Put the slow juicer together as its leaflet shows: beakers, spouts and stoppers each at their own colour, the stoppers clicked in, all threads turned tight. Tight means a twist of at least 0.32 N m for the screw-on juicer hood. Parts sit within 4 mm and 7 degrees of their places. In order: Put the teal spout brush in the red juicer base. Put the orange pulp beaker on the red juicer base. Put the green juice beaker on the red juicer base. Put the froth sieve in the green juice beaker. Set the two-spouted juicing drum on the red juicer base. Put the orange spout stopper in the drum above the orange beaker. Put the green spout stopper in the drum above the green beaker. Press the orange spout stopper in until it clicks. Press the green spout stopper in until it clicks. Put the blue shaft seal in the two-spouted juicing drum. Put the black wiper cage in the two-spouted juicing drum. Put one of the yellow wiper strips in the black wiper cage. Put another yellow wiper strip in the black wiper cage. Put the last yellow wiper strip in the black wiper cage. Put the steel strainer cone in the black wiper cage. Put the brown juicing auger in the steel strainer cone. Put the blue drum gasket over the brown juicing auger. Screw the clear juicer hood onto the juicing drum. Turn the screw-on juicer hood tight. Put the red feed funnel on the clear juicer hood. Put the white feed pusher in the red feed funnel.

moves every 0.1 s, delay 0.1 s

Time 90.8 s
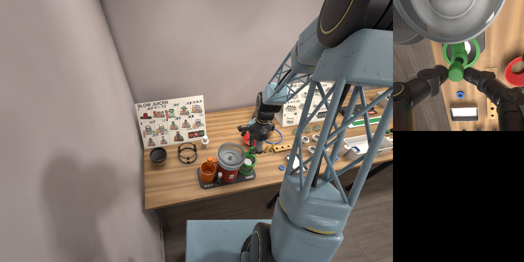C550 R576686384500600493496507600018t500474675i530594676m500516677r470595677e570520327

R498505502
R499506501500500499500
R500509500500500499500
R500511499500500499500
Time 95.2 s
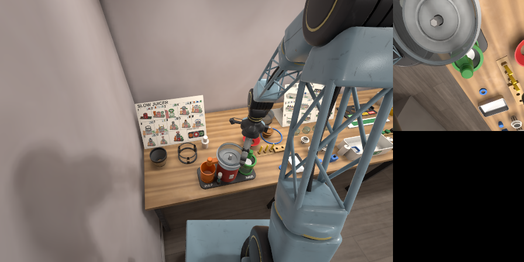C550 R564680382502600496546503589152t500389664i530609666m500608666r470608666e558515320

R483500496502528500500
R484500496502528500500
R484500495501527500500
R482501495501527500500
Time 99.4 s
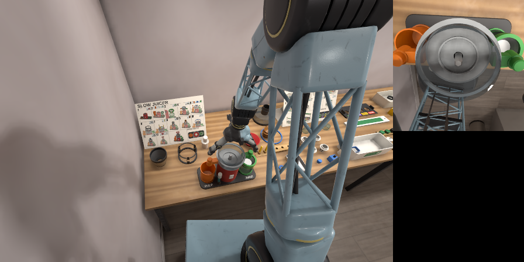C550 R548683378500600500598500521152t500390664i530609666m500608666r470609666e544515318

Rt500514510i500509496m500486510r500512494
Rt500515510i500512493m500484510r500513492
Rt500512507i500506497
Ri500504497
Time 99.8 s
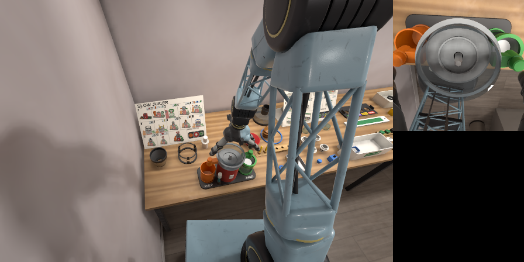C550 R548683378500600500598500521152t500404674i530622659m500593677r470623658e544515318

Ri500503498
hold
R501499500t500502500m500498500
R507495501500502500500t500505500m500494500
R516491502500504500500t500508500m500491500
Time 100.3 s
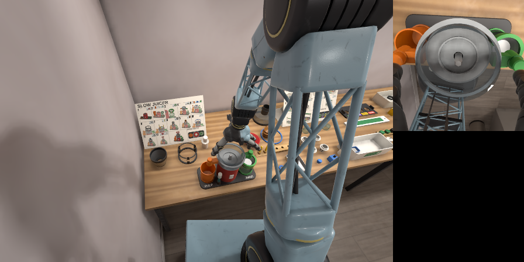C550 R549683378500600500598500521152t500409676i530625657m500589678r470624657e544514318

R526492503500507500500t500510500m500490500
R533495503500510500500t500511500m500490500
R537497504500512500500t500509500m500490500
R537497504500513500500t500507500m500490500
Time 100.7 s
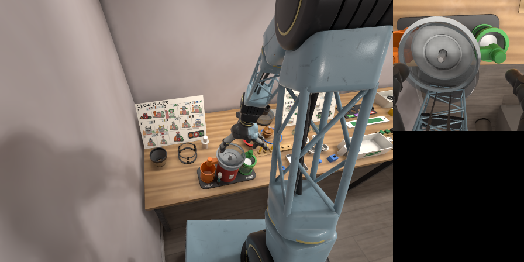C550 R561680379500600500600500509132t500421676i530625657m500576678r470624657e549514317

R536498503500515500500t500506500m500489500
R537499503500515500500t500506499m500489500
R537500504500515500500t500507499m500489500
R537501504500516499500t500508499m500489500
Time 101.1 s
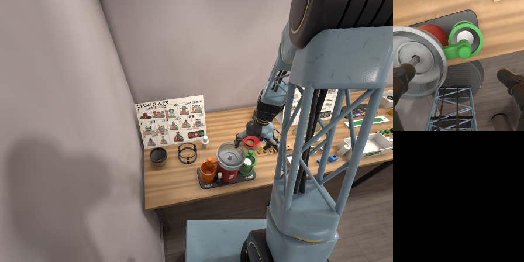C550 R577679381499600500599501487112t500428676i530625657m500563678r470624657e554515320

R536504504499517499500t500508500m500488500
R536505504500517500500t500508500m500488500
R536507504500517500500t500509500m500488495
R536508503500517499500t500509500m500489490
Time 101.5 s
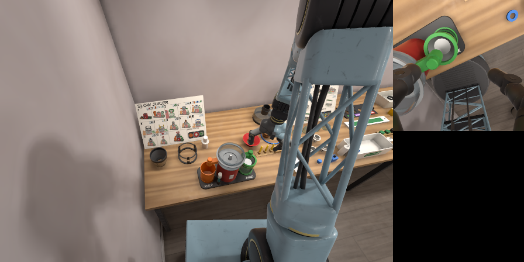C550 R593681383499600500592501462089t500437676i530625657m500549678r470624657e559518326

R534510503500517499500t500510500m500489485
R535512504500517499500t500510500m500491487
R535513504500517500500t500509498m500496492
R534514504501517500500t500510493m500497496
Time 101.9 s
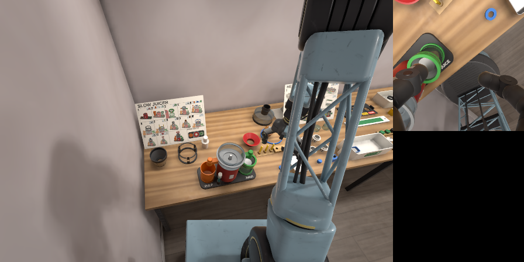C550 R608685385500600499579500439064t500447676i530625657m500534662r470624657e564524334

R532517503501516499500t500511489m500499499
R531519503500515499500t500511485
R528522503500515500500t500508490m500499499
R526525503500514500500t500506499i500498502m500492497r500497502
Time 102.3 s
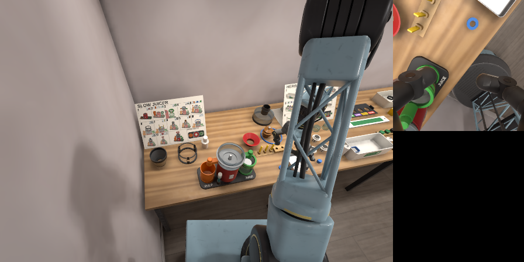C550 R622693387499600499562500422048t500461663i530625657m500533660r470624657e571532343

R523528501500513499500t500496504i500499500m500500499r500501500
R519531502501512499500t500498499m500502501
R514533502501510499500t500501497m500501501
R511534501501507500500t500507497i500500499m500491497r500495504
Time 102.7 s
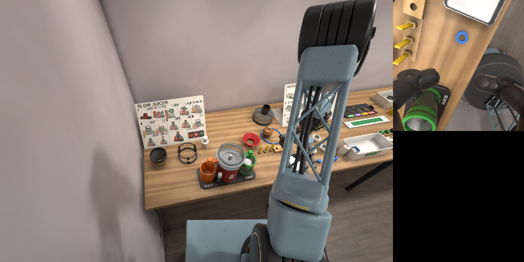C550 R631706388500600499546500411046t500462662i530620661m500532659r470625657e578542353

R506535500500504500500t500500499i500505496m500501500r500499500
R504536500t500500498r500501499
R501536500t500499498m500506502
R500534500i500504496
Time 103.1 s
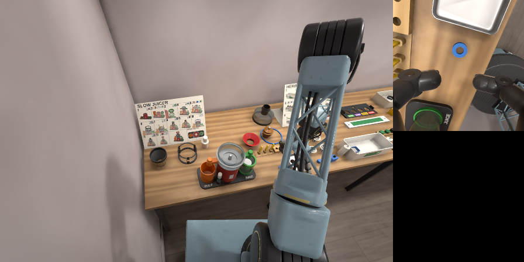C550 R634721388499600499541499409043t500465659i530622660m500531659r470624657e585553360

R500526500
R499517500i500503497
R500508499i500503497
hold
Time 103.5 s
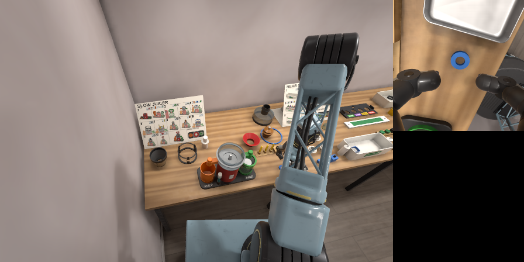C550 R633732388499600499542499409044t500465658i530621660m500533660r470625656e589559363

hold
hold
R500509499501500500500i500503497
R501519498
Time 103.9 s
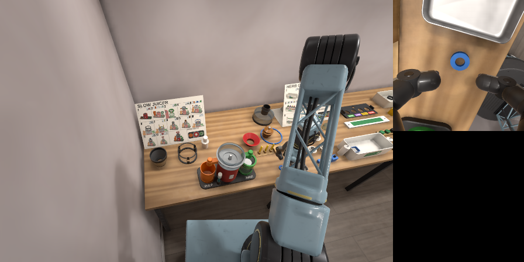C550 R633733388500600500542500409044t500465658i530621661m500533660r470625656e591559363

R502527498
R500528500i500503497
R500522500
R500513500i500503497
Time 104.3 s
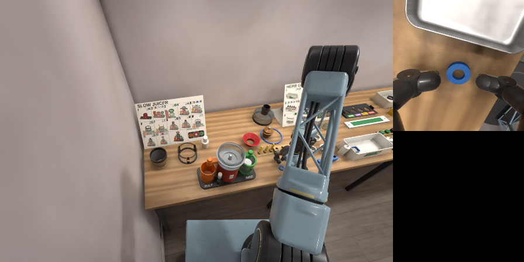C550 R634744387499600500542500409044t500465658i530619662m500533660r470625656e596567366

R500506499i500503497
Ri500506494
Rm500501501
hold
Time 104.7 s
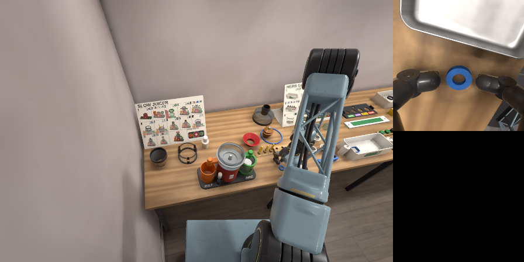C550 R634745387500600500542500409044t500465657i530619662m500532659r470625656e597568366

Rt500503500m500500501
Rt500506500m500496501
R500501500500501500500
R500501500t500505500
Rt500504500m500496501
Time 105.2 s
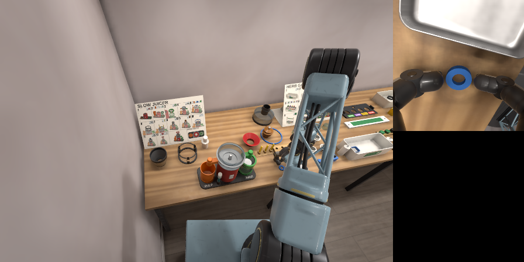C550 R634745387500600500541500409036t500470657i530619662m500529659r470625656e597568366

Rm500496501
Rm500496501
Rt500503501m500496501
Rm500496501
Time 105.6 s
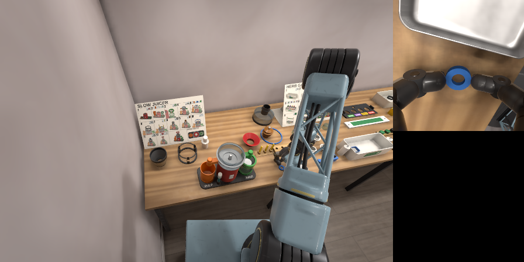C550 R634745387500600500541500409029t500473658i530619662m500525660r470625656e597568366

Rt500499500m500500501
Rt500500499i500504496m500497499r500497503
R500499500t500501498i500499500m500496498r500493506
R500495500t500503499i500497503m500495499r500493506
R500490500500499500500i500497503r500492506
R499484499i500498501r500492506
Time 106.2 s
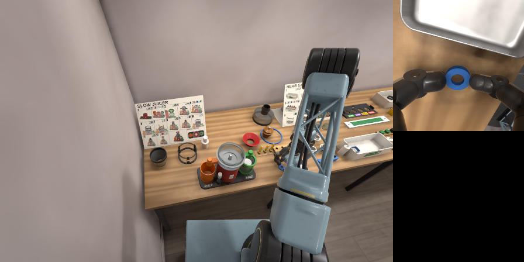C550 R634744387500600500541500409028t500472657i530615666m500523659r470619662e596566365

R496472499t500503499i500497502r500492506e487478491
R492461500m500495498r500492505e478469488
R484453499t500503499r500492505e468463486
R476451499499501500500i500502498r500493504e461462484
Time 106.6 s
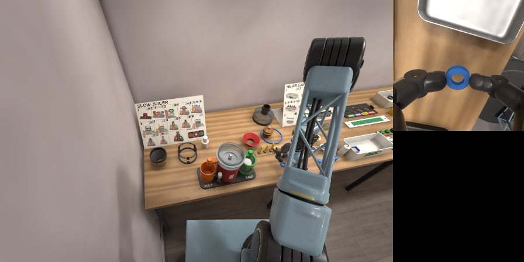C550 R631730387500600501542501409027t500473657i530608670m500523660r470609669e588554360

R467453498r500493504
R461456498499501500500
R457461497499501500500
R454464497
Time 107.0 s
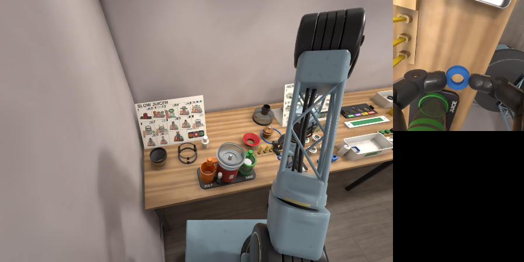C550 R617710386500600501540501408027t500473658i530605672m500523659r470602673e569538351

R451467497499501500500
R450468497
R450470498499501501500
R452471498499501501500
